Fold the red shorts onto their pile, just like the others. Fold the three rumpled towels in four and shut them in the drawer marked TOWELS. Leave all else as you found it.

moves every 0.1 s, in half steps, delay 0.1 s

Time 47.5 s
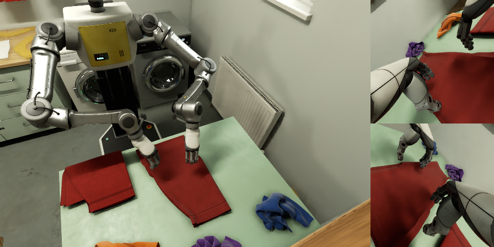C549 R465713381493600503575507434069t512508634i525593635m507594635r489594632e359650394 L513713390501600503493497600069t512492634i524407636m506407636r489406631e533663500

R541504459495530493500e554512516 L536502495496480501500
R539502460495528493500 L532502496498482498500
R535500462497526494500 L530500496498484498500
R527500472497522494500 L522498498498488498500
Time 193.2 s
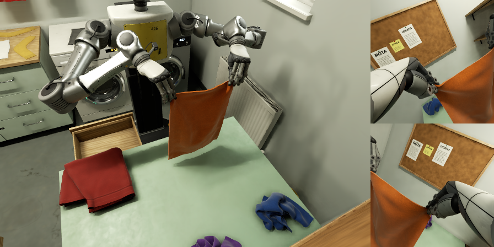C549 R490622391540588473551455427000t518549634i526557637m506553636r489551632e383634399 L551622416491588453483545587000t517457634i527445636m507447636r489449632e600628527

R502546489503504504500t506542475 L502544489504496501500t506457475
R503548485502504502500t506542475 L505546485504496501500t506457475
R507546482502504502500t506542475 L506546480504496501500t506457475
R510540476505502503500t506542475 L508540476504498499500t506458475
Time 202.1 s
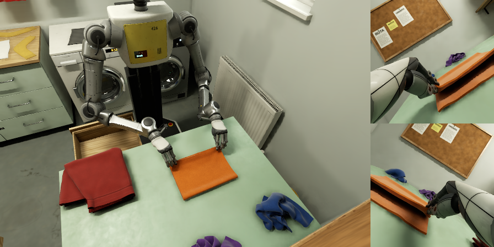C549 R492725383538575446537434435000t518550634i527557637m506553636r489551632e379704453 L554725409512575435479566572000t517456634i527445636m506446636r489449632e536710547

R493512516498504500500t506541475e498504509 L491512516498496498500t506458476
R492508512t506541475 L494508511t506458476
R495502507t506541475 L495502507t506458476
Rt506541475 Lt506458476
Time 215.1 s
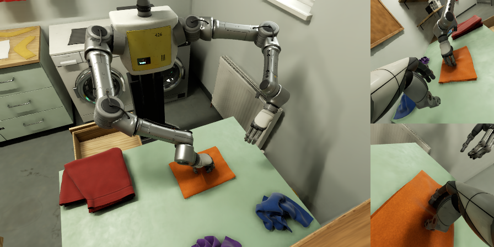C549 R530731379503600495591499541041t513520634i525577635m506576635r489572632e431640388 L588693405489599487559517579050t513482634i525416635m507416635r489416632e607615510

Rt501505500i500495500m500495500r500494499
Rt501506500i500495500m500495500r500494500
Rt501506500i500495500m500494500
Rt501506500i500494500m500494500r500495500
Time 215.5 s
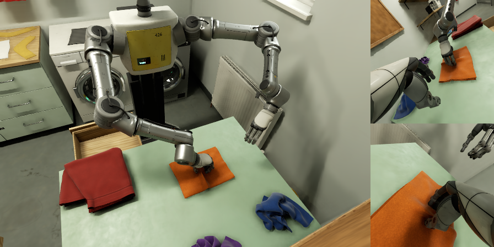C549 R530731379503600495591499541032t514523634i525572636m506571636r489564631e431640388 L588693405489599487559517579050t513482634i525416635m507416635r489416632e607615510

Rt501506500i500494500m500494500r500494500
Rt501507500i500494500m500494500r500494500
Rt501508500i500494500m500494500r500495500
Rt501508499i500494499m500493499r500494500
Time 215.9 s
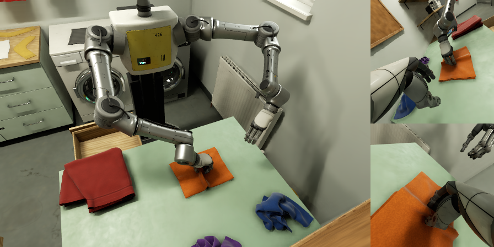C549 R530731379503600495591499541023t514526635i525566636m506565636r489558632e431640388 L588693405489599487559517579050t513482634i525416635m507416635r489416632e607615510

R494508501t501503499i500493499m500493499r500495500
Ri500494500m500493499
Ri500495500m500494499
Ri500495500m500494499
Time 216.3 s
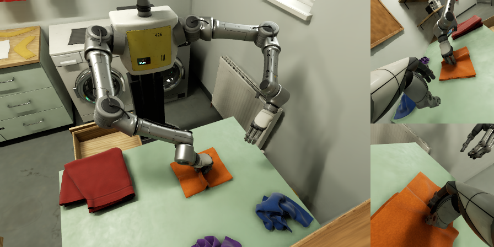C549 R530731379503600495591500541015t515528634i525560636m507559636r489552632e431640388 L588693405489599487559517579050t513482634i525416635m507416635r489416632e607615510

Ri500494499m500493499
Ri500494499
Rt501512498i499495498m500497498
Rt503529492i496488495m499493496
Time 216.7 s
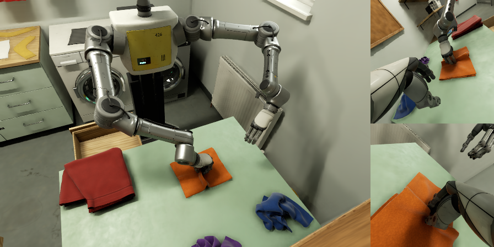C549 R530731379503600495591499541012t515527635i526555636m507555636r489551632e431640388 L588693405489598487559517579050t513482634i525416635m507416635r489416632e607615510

Rt506544483i494480490m499488493
Rt506546479i494477488m498486492
Rt506545478i494476487m497485492
Rt506545478i493476487
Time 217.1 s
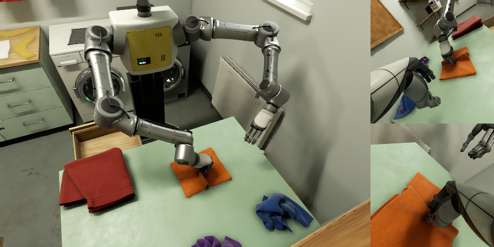C549 R529731379503600495591500541006t515532634i524553635m509554635r489552632e431640388 L588693405489599487559517579050t513482634i525416635m507416635r489416632e607615510

Rt506545478m496484492
Rt506546478
Rt506546478i492476487
Rt506546478
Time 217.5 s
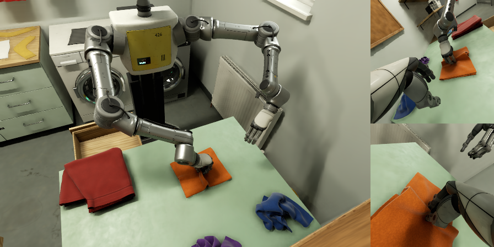C549 R529731379503600495591500541005t515532634i525553635m506554636r489552632e431640388 L588693405489599487559517579050t513482634i525416635m507416635r489416632e607615510

R494506501t506546478
R494498501t506546478
R494490501t506547477
R496476503t506547477
R496464503t506547477
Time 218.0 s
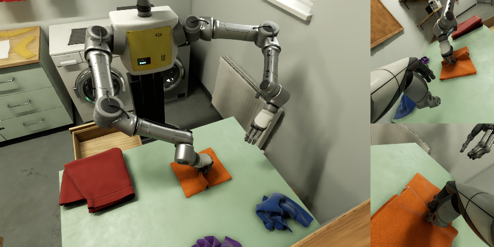C549 R529731379502600495591500541005t515532634i526552635m506554636r489552632e430640387 L588694404489599487559517579050t513482634i525416635m507416635r489416632e607615510

R496454503t506547477
R496452503t506547477
R496450501t506547477e498468492
R498452502t506547477
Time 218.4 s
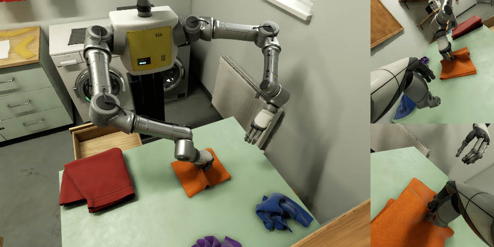C549 R529722379502600495591500541005t516532634i526552635m506555636r489552632e428634386 L588693405489599487559517579050t513482634i525416635m507416635r489416632e607615511

R498452502t506547477
R498450502t506547477
R496450501t506547477
R496452501t506547477
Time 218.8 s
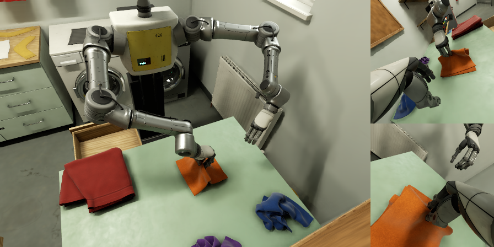C549 R529713379503600495591500541005t516532634i526552635m506555636r489552632e427627384 L588693404489599487559517579050t513482634i525416635m507416635r489416632e607615511

R496452503t507547477e504474497
R498452502t507547477e506468499
R498454502t507547477e504474499
R496458503t507547477
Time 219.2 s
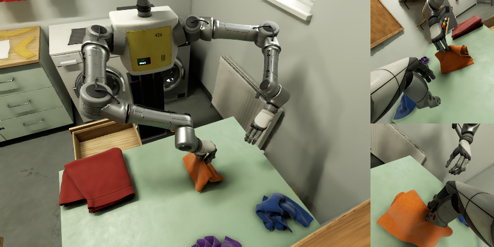C549 R529703379502600495591500541005t516532634i526552635m506555636r489552632e425620383 L588693404489599487559517579050t513482634i525416635m507416635r489416632e607615511

R496466501t507547477
R496476501500500502500t507547477m499483491
R496486501t507547477
R498492502t507547477
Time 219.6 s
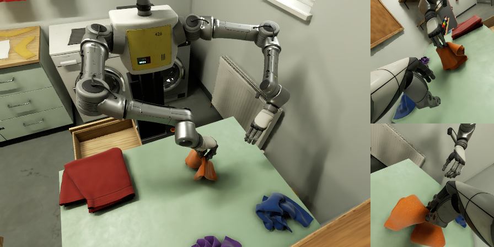C549 R529696379502600495591500541005t516532635i526552635m506555637r489552632e424616383 L588693404489599487559517579050t513482634i525416635m507416635r489416632e607614510

Rt507547477
Rt507547477
Rt507547477
Rt507547477
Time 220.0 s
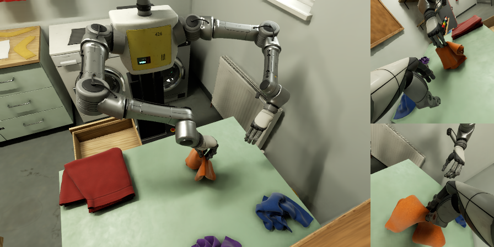C549 R529696379502600495591500540005t516533635i526552635m507555637r489552632e424615383 L588693404489599487559517579050t513482634i525416635m507416635r489416632e607614510

Rt507547477
Rt507547477
Rt507547477
Rt507547477
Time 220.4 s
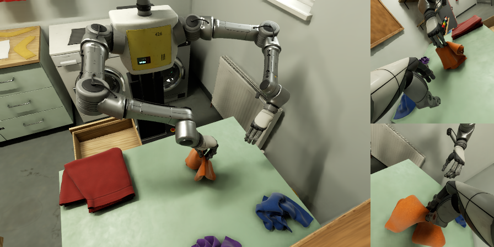C549 R529696379502600495591500540005t516533635i526552635m507555637r489552632e424615383 L588693404489599487559517579050t513482634i525416635m507416635r489416632e607614510

Rt507547477
Rt507547477
Rt507547477
Rt507547477
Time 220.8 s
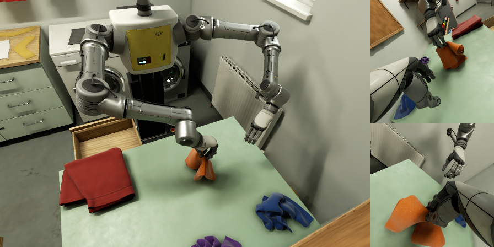C549 R529696379502600495591500540005t516533635i526552635m507555637r489552632e424615383 L588693404489599487559517579050t513482634i525416635m507416635r489416632e607614510

Rt507547477
Rt507547477
Rt507547477
Rt507547477
Rt507547477
Rt507547477
R494498501t507547477
R488492502t507547477
R478484502t507547477 L494498503
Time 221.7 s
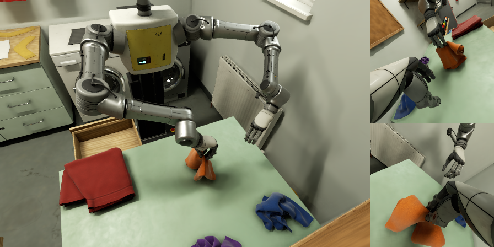C549 R529696379502600495591500540005t516533635i526552635m507555637r489552632e424615383 L588693404489599487559517579050t513482634i525416635m507416635r489416632e607614510

R466476503498500502500t507547477 L495498505
R456474503t507547477 L495496507
R449472502499500504500t507547477 L495496507
R447474502499498504500t507547477 L495498507
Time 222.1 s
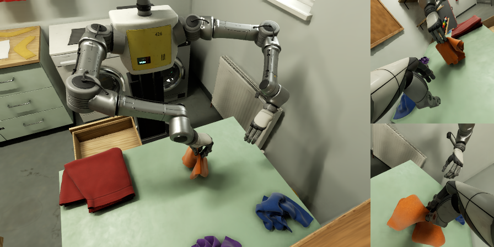C549 R522691379501600494592502540005t516533635i526552635m507555637r489552632e418612381 L587693405489598487559517579050t513482634i525416635m507416635r489416632e607614511

R445476503499498504500t507547477e463474497 L495498507
R445482503499500504500t507547477 L495498507
R444488503499500504500t507547477 L493496507
R441496501499500504500t507548477 L493498507
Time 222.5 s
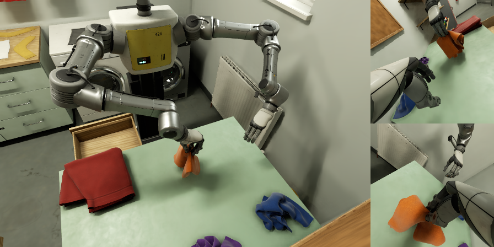C549 R511687379498600493591505540005t516533635i526552635m507555637r489552632e409605381 L587693406489599487559517579050t513482634i525416635m507416635r489416632e607614512

R435500499499500506500t507548477 L495496507
R428500496499500506500t507548477 L497496507
R426502496499500506500t507548476e452488503 L499494506
R428502496499500506500t507548476e454488505 L502494508
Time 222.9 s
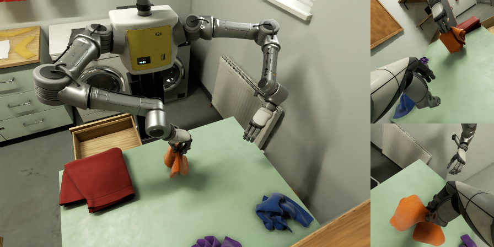C549 R497687378495600492591508540005t516533635i526552635m507555637r489552632e398603381 L587693408489599487559517579050t513482634i525416635m507416635r489416632e607613513

R435504499499502506500t507548476e462490505 L502494508
R441506501499502506500t507548476 L502496510
R456506505499500506500t507548476 L502494510
R469510508500500508500t507548476 L502494510
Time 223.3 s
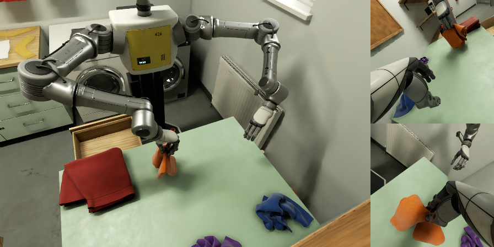C549 R485688378491599491591512539005t516533635i526552635m507555637r489552632e388600382 L588693409489599487559517579050t513482634i525416635m507416635r489416632e607613514

R491520514498500511500t507548476 L502494512
R508530521499500515500t507548476 L503494514
R525540526499500516500t507548476 L505492515
R534546526497502517500t507548476 L505492517
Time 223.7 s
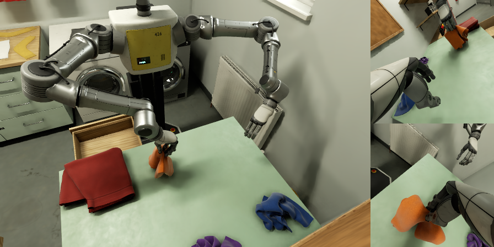C549 R483694381483598491590520539005t515532635i526552635m507555637r489552632e390601382 L588692411489599487559517579050t513482634i525416635m507416635r489416632e607612517

R538546525495500515500t507548476 L503492516
R537542521493500516500t507548476 L500494510
R537536521492500514500t507548476e578516501 L500494508
R538536519492500514500t507549476e580518505 L500494508
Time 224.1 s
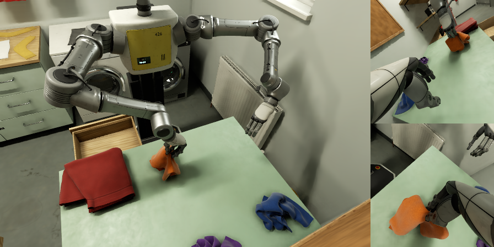C549 R490702385472595489588530538005t515532635i526552635m507554637r489551632e405605381 L590691414489598487559517579050t513482634i525416635m507416635r489416632e607611519

R541534521492500514500t507549476e581518509
R541534523492500514500t507549476e578524511 L499496506
R543532522492500514500t507549475e578526515 L499496506
R543532522494500513500t507549475e579526519 L499494506
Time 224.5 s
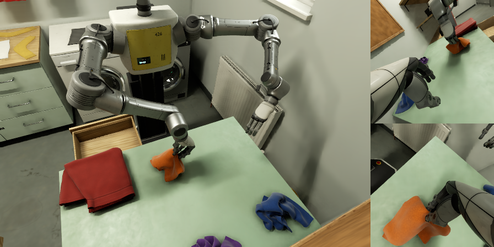C549 R500711389461591484584542535004t515532635i525551635m507554636r489551632e421609382 L590690415489599487559517579050t513482634i525416635m507416635r489416632e607610520

R545532522494498513500t507549476e584524524 L497496507
R543530522492498514500t507549476 L499494506
R545528522492500514500t507549476 L499496506
R545526522492500514500t507549476 L500494508500502498500
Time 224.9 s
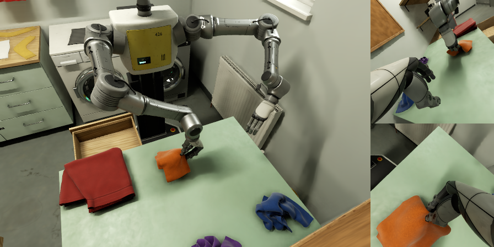C549 R509717393452586480579552534004t515532635i525551635m507554636r489551632e438614387 L591690416489599487559517579050t513482634i525416635m507416635r489416632e607610521

R545526522492500514500t507549476 L500494508500506498500
R545524522492498514500t507550476 L500494508500506500500
R547524523492498514500t507550476 L500496510500506500500
R547522523492500514500t507550476 L500496510500506500500
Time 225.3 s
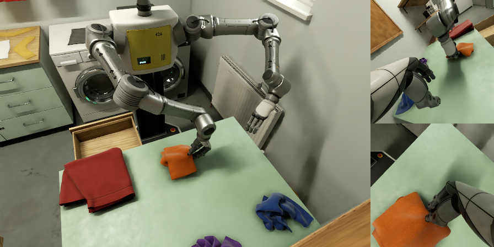C549 R518722396444580478573560532004t515531635i525550635m507553636r489551632e453620394 L591689417489599487562517577050t513482634i525416635m507416635r489416632e607610522

R545520522492500512500t507550476 L500494510500506500500
R541516521492500512500t507550475 L502494508500506500500
R532512516494498509500t507550475 L499494506
R523508514495498507500t507550475 L499496504500502500500
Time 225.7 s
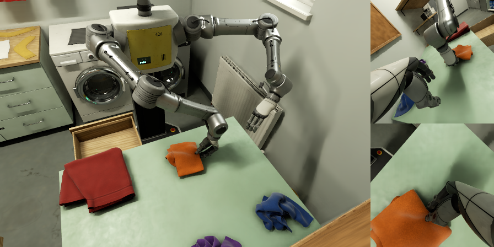C549 R527727400437573474567568529004t515531636i525550634m507553636r489551632e467628406 L592689419489598487565517574050t513482634i525416635m507416635r489416632e607610523

R511504506t507550475 L496496503500502500500
R501500504498500500500t507550475
Rt507550475
Rt507550475
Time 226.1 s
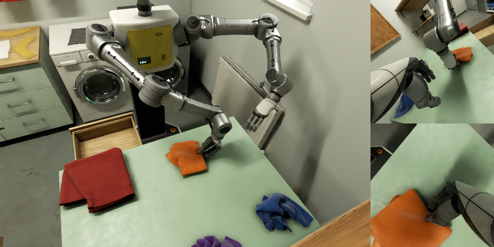C549 R531728402435570473565571528004t515531636i525550634m507553636r489551632e472631411 L592688420488598487566517573050t513482634i525416635m507416635r489416632e607610523

Rt507550475
Rt507550475
Rt507549477i493479488m498486492
Rt505539484i496488494m499494495r500506500
Rt501515495i500507500m500509499r500512500
Rt499497499i501519502m500518500r500524502
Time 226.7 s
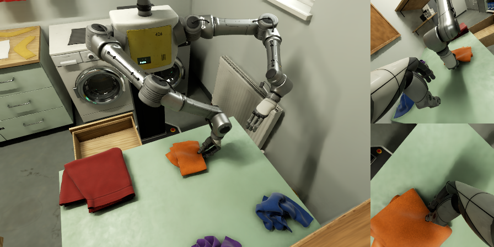C549 R531728402435571473565571528005t515533635i522553635m507555636r489554631e472631411 L592688420488598487566517573050t513482634i525416635m507416635r489416632e607610523

Rt499493499i503520501m499515499r500517500
Rt498490499i502518498m499515499r500509499
Rt499494500i500508499m499507500r500503498
Rt500499500i500501499m500502500
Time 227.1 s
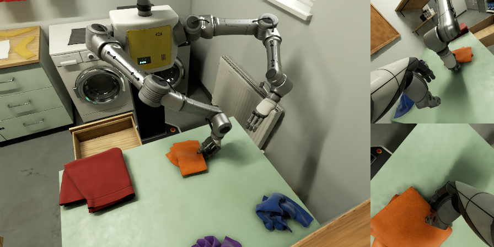C549 R531728402435570473565571528031t515527634i525575635m506574635r489573631e472631411 L592688420488598487566517573050t513482634i525416635m507416635r489416632e607610523

Rm500499501
hold
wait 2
R512492508500500498500e505516513
R525486513501500496500e505526517
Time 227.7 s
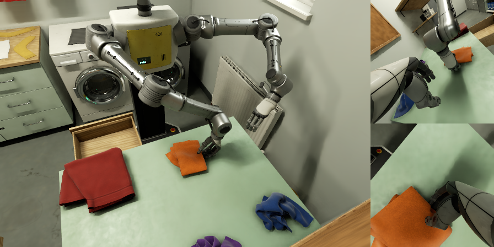C549 R531728402435570472565571528030t515527634i525574635m506574636r489575631e472631411 L592688420488598487566517573050t513482634i525416635m507416635r489416632e607610523

R532478518503500493500e512528518
R532472516502502491500e507518513
R518464511505506485500e484498483
R501458504508512476500
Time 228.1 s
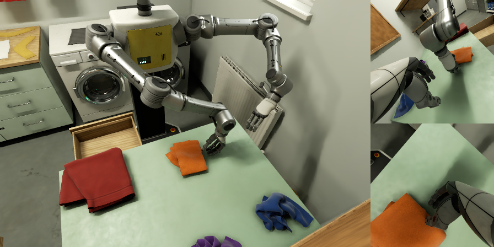C549 R538724405438574474568568528030t515527634i525574635m506574636r489575631e472635413 L592688420488598487566517573050t513482634i525416635m507416635r489416632e607610523

R490452500507516472500
R486448501508516470500
R484448503508516470500
R483450505511518471500
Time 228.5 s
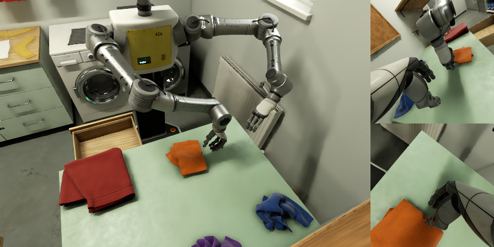C549 R538716406450585483581553524030t515527634i525574635m506574636r489575631e461629401 L592688420488598487566517573050t513482634i525416635m507416635r489416632e607610523

R481456508511518471500
R479464506509518472500
R476476505507518472500e435504468
R475484507503520473500
